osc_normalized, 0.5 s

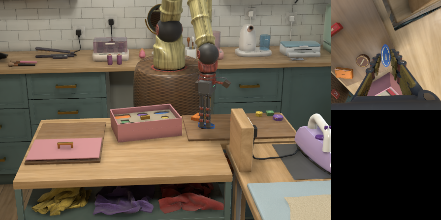R 595 150 75, 0 0 -100, 94 -34 0, 28. Camera 2557 -10 829, -94 0 -34, 0 100 -1

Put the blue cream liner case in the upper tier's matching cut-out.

[-0.457, -0.159, 0.270, 0.004, 0.041, 0.388, 0.67]
